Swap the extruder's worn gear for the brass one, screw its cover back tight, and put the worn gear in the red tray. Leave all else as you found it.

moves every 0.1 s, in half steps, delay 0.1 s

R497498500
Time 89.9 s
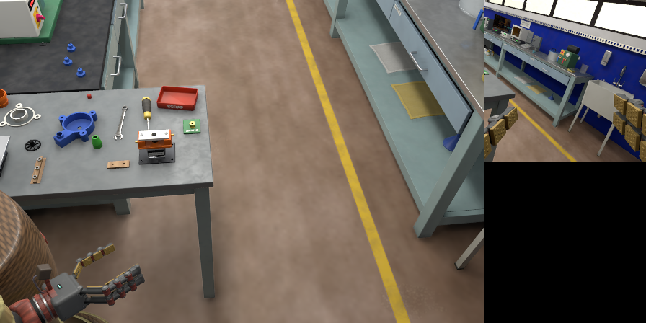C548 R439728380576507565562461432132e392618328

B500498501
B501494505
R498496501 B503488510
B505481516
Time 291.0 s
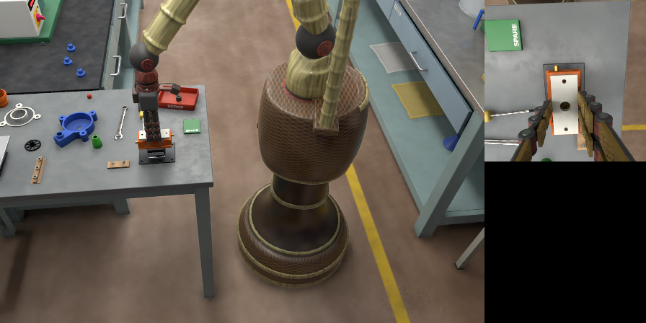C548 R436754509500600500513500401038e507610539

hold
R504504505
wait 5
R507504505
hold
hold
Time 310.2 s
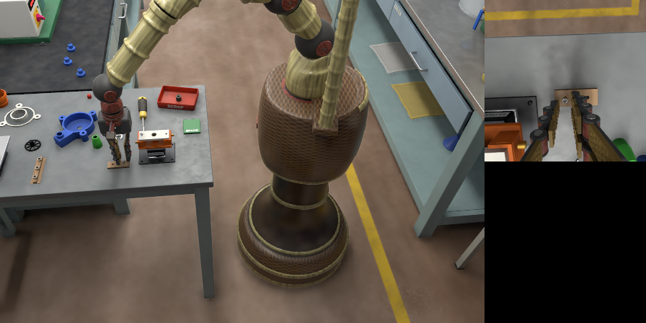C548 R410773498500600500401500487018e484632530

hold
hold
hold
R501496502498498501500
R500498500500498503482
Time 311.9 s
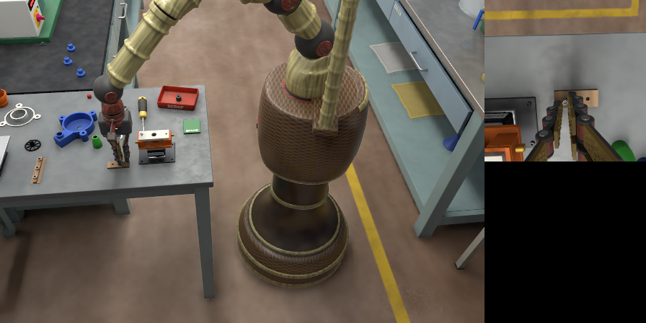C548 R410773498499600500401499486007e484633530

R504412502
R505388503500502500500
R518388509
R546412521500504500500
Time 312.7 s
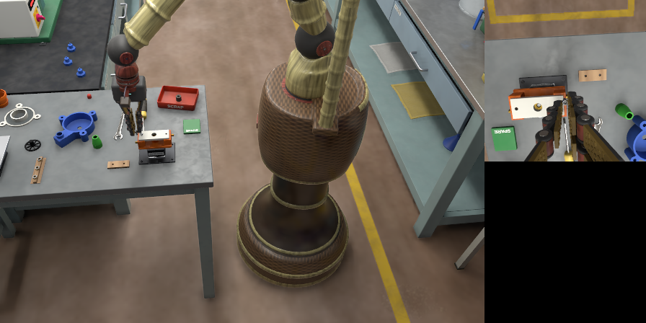C548 R426745505499600500401499489007e504612538

R603506544502504499500
R575514533502504499500
R546522521
R519518510
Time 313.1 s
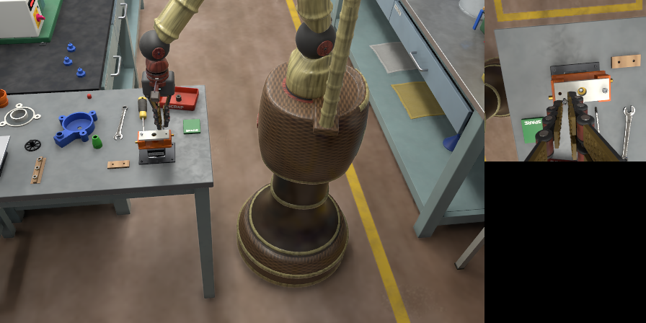C548 R444747513499600500400499492007e516605543

hold
hold
hold
hold
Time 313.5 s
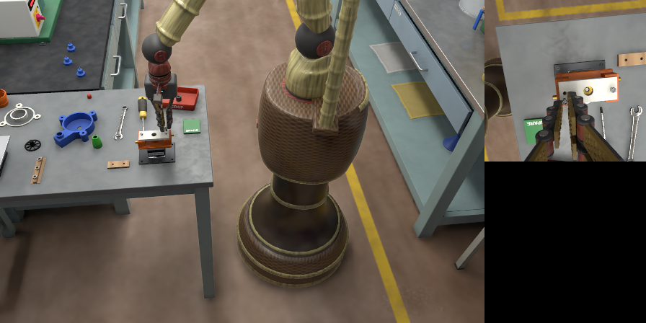C548 R445749513500600500400500492007e515605543

hold
R502500496498500504500
R502502493498500507500
R504502489498500510500
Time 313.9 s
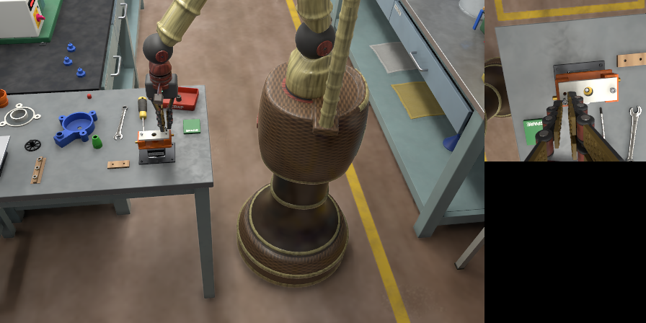C548 R445750513498600500400498492007e516605543

R504500492498500510500
R503500495
hold
hold
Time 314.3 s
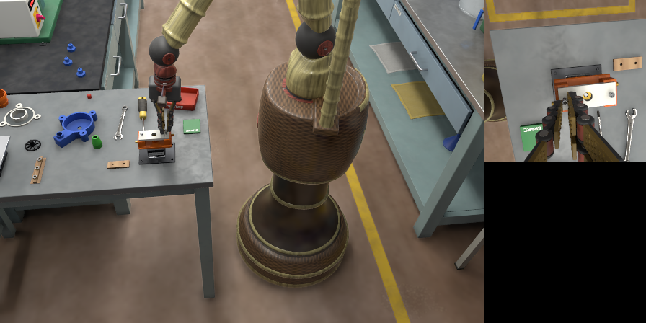C548 R446750511493600499401493492007e518604543

hold
hold
R504496505
hold
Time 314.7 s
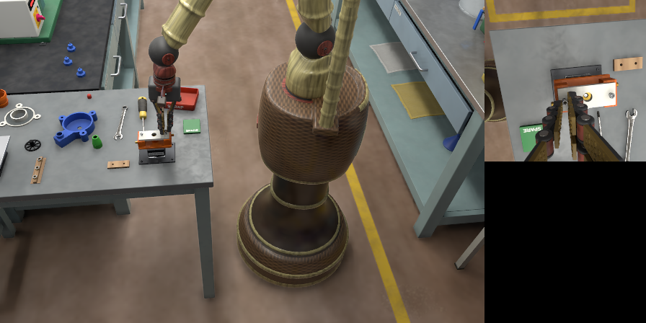C548 R445751511494600499401493492007e517604543

R503498503
R501500502
R501504502
R503504503
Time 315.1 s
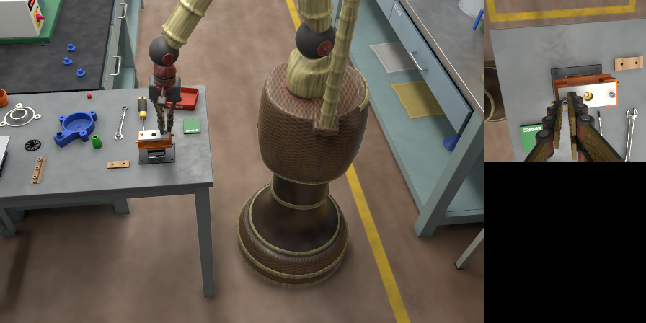C548 R445751511494600499401494492007e517605543

hold
hold
hold
R503500500
R502502499
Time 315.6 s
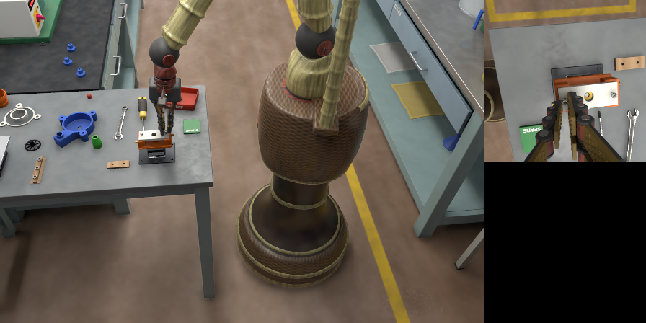C548 R446752512494600499401493492007e517605543

R503504500
R503504500500502500500
R503500500498522501500
R506502500496548501500
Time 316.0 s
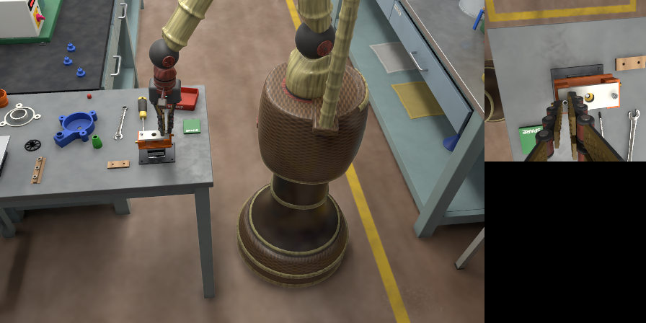C548 R446753512494600499400494493007e516605542

R506502500493576501500
R506500500490590498500
R506500500492586496500
R506498500493570498510
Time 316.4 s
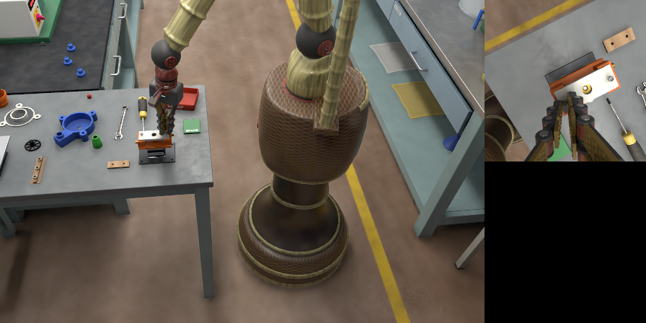C548 R446753511493600499407494537007e517605542

R503498500497542500500
hold
Re486494496
hold
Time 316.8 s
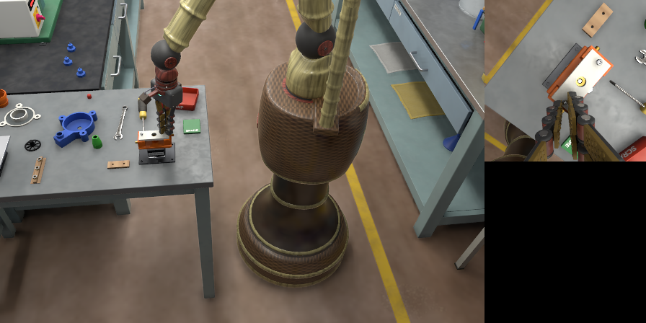C548 R447753511494600500424495565010e517605542

R504498502
hold
hold
R502476506498500501500
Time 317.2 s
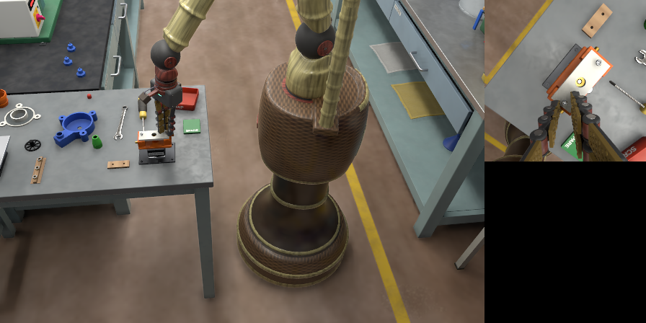C548 R446753511493600499424495565017e516605542

R500458513496496501529
R486456536486484502500
R475478563477470498500
R463496583470464499500
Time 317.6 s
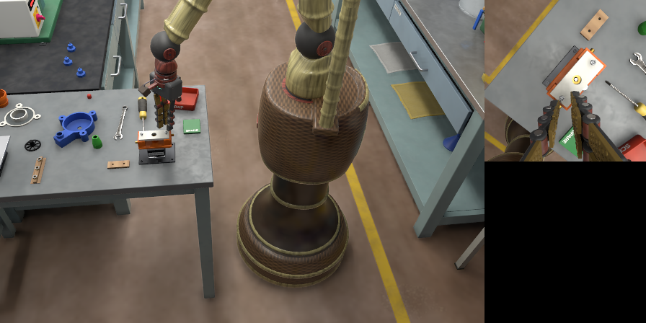C548 R446747513493600495421497562017e520602546

R460504586467462501500
R460508586467460504500
R460508589464458510500
R459510594461456512500
